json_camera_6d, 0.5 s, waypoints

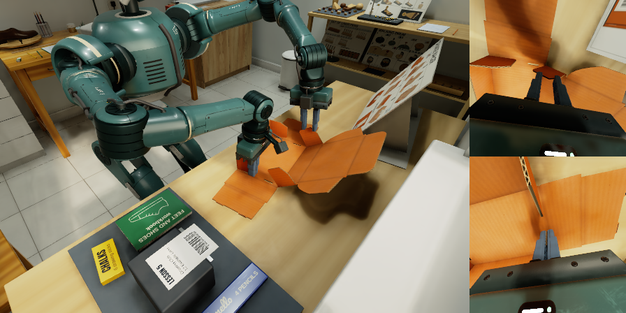R 52 41 752, 0 76 65, -55 54 -64, 2. L 232 -95 814, 12 81 57, 83 23 -51, 23. Base. Camera 1339, -1 -76 -64
{"right": {"position": [0.052, 0.041, 0.752], "rotation": [0.838, 0.355, -0.414, -0.545, 0.545, -0.637], "gripper": 0.002}, "left": {"position": [0.232, -0.095, 0.814], "rotation": [0.543, -0.536, 0.646, 0.830, 0.229, -0.508], "gripper": 0.023}, "base": [0.000, 0.000, 0.000]}

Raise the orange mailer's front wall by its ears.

{"right": {"position": [0.051, 0.046, 0.756], "rotation": [0.838, 0.346, -0.422, -0.546, 0.542, -0.639], "gripper": 0.000}, "left": {"position": [0.193, -0.100, 0.843], "rotation": [0.547, -0.536, 0.643, 0.828, 0.232, -0.510], "gripper": 0.022}, "base": [0.000, 0.000, 0.000]}
